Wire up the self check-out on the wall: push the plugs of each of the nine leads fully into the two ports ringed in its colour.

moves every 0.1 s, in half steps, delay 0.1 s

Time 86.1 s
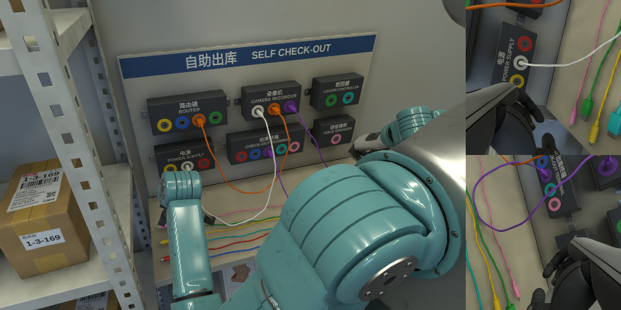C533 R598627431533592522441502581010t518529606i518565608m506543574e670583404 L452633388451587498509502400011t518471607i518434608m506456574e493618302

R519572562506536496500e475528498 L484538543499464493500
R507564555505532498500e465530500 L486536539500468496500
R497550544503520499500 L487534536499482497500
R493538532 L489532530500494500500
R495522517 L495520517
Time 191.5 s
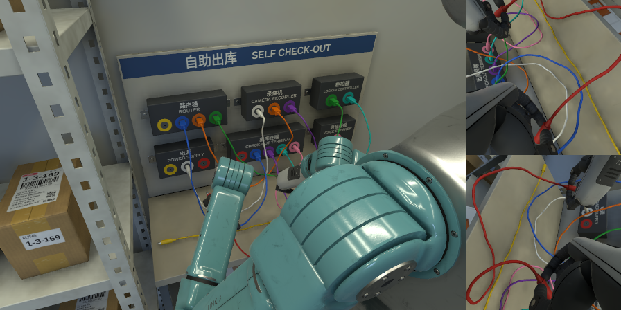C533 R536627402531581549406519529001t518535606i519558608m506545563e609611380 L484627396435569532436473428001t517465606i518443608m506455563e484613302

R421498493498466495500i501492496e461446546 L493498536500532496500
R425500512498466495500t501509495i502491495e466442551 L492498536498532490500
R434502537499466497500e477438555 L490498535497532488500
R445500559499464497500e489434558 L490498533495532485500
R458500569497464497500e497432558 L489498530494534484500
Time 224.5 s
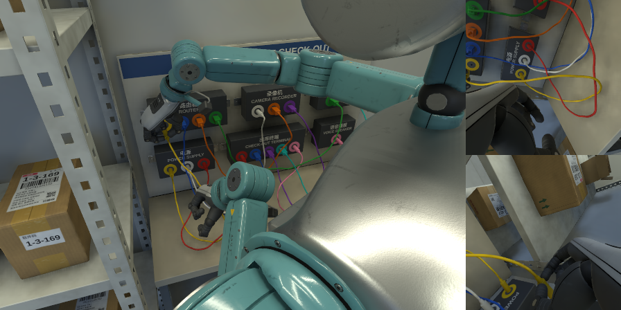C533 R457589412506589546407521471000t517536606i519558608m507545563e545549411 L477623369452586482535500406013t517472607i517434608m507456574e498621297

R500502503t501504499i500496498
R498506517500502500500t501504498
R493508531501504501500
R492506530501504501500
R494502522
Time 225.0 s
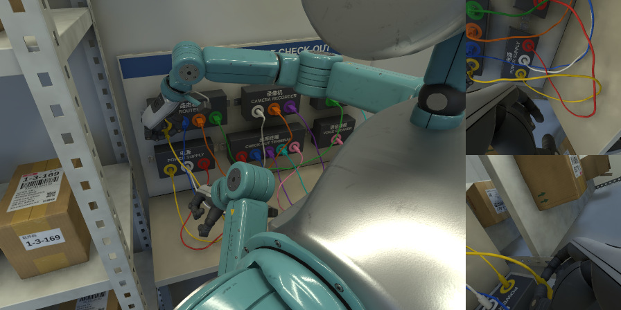C533 R456591417506588547406521473000t517536606i518558608m507545563e545550411 L477623369452586482535500406013t517472607i517434608m507456574e498621297

R496500516
R496500510
R497500506
R499498504
R499498504
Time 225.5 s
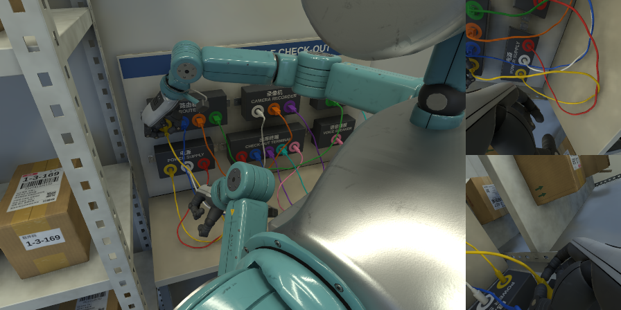C533 R455591420506588547406521474001t518536606i518558608m507545563e544550410 L477623369452586482535500406013t517472607i517434608m507456574e498621297

R500498506
R500498506i501495497
R499498507t500505498i501494497
Rt500506497i501493496
Rt500507497
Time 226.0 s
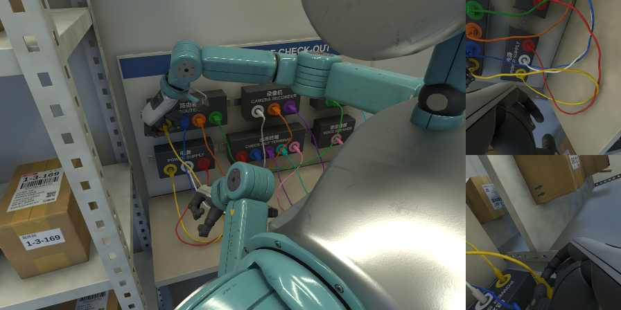C533 R455590420506588547406521473000t518536606i518558608m507545563e544550410 L477623369452586482535500406013t517472607i517434608m507456574e498621297

Rt501508496i502491495
Rt501509496
Rt501511494i502489493
R500498503t502518489i504483488m500500501
R499496504t502521487i505480486
R499494507t502521486
R500492508i505480485
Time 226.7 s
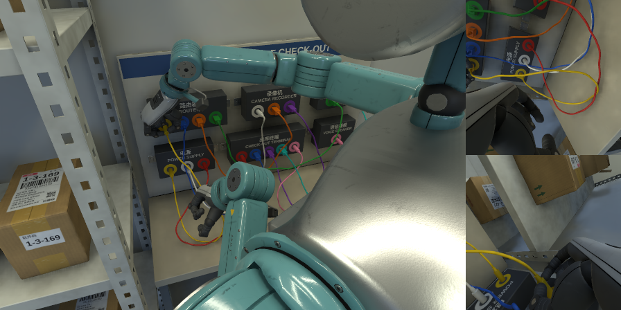C533 R455590420506588546406521473000t518537606i518558608m507545563e544550410 L477623369452586482535500406013t517472607i517434608m507456574e498621297

R499490510m500500499
R499490513
R498492514
R499494518
R501496520
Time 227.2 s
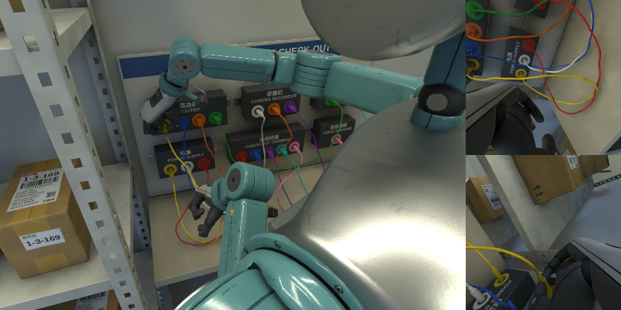C533 R454589421506588546406521473000t519537606i518558608m507545563e544549409 L477623369452586482535500406013t517472607i517434608m507456574e498621297

R501496520
R502494521
R502494521
R504494522
hold
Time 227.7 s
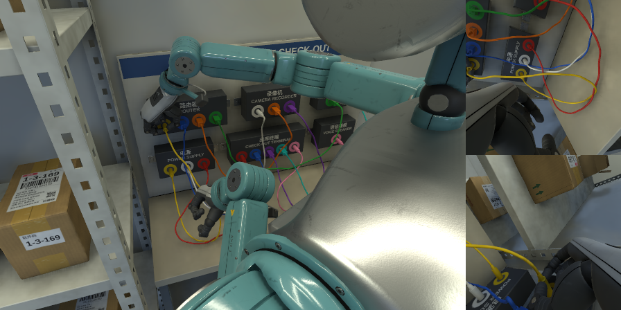C533 R454589422506589546406521472000t519538605i518558608m507545563e544550410 L477623369452586482535500406013t517472607i517434608m507456574e498621297

R504494522
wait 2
R502498513t501511495i502488494
R500500503t500500501i500499500
R500500503t500499500i500501500
R500502503t500498500i500501500
Rt500498500i500502499
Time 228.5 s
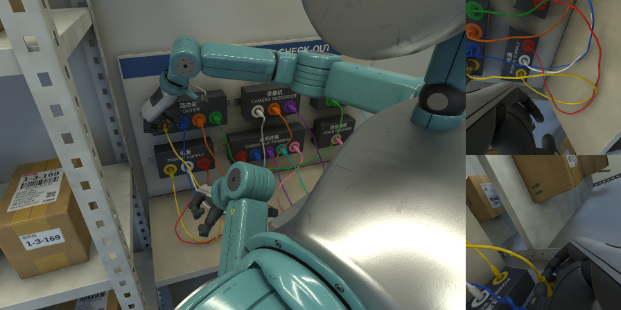C533 R454589422506588547406521473001t519536605i518560609m507545563e544550410 L477623369452586482535500406013t517472607i517434608m507456574e498621297

Rt500497501i500502499
Rt499492500i499507499m500499504
R501498499t499493501m500499506
R501486487t499494501i499504500m500500506
R502472474t499496501m500500506
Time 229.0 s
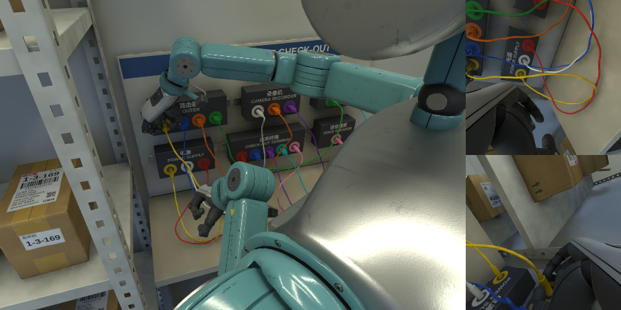C533 R454589422507588547406521474011t518529606i517567608m507544567e544549410 L477623369452586482535500406013t517472607i517434608m507456574e498621297

R506464452499496501500t499499500i500499500m500500505
R514468434497494503500m500499505e512480508
R522478420497494503500t500501500
R531488412499494501500
R551498420500498503500
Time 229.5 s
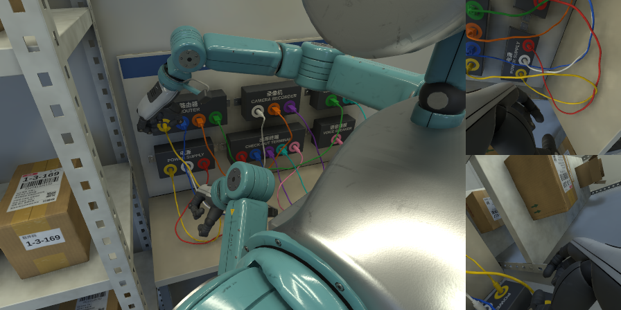C533 R458582406503589546406518470012t517527606i517566608m507543574e547546411 L477623369452586482535500406013t517472607i517434608m507456574e498620296

R568502437500502506500
R584506471501510511500
R589508500502514515500
R583510516502518518500e581510539
R572510519504520517500
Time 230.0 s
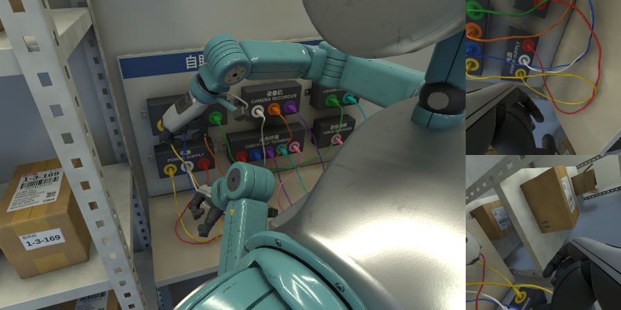C533 R477583397497588548403509476012t517528607i517566608m507543574e563548421 L477623369452586482535500406013t517472607i517434608m507456574e498621296

R553512516503516514500
R537514512502512510500 L500500500
R520510508
hold
R500500497500500500500
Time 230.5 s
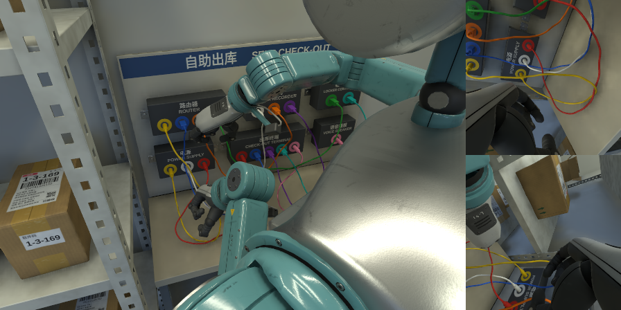C533 R488585400493587550401500487012t517528607i517566608m507543574e572551424 L477623369452586482535500406013t517472607i517434608m507456574e498620296

hold
R500500500
hold
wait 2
R499500501
hold
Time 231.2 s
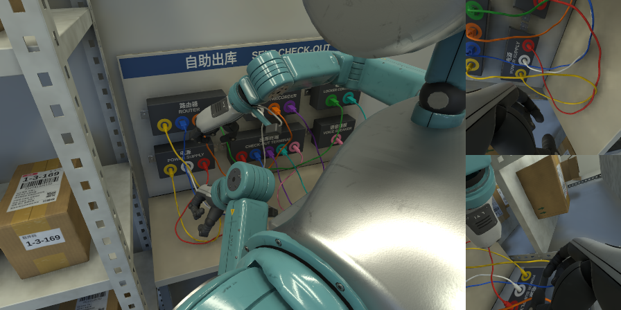C533 R488585400493587550401500487012t517528607i517566608m507543574e572551424 L477623369452586482535500406013t517472607i517434608m507456574e498620297

hold
hold
hold
hold
hold
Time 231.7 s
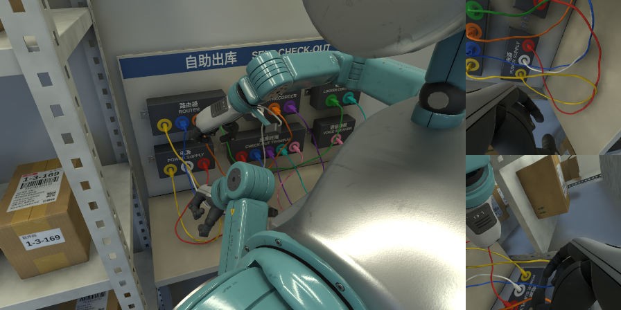C533 R487585400493587550401500487012t517528607i517566608m507543574e572551424 L477623369452586482535500406013t517472607i517434608m507456574e498620297

hold
hold
hold
hold
hold
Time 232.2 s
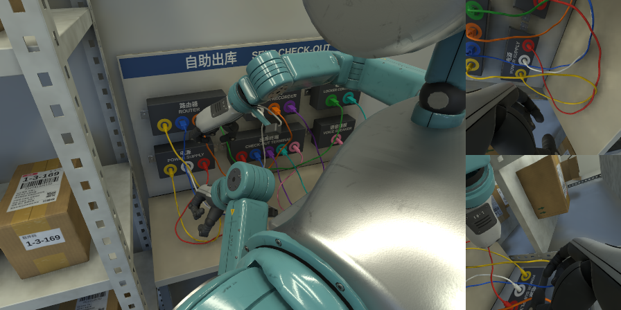C533 R487585400493587550401500487012t517528607i517566608m507543574e572551424 L477623369452586482535500406013t517472607i517434608m507456574e498620297

done
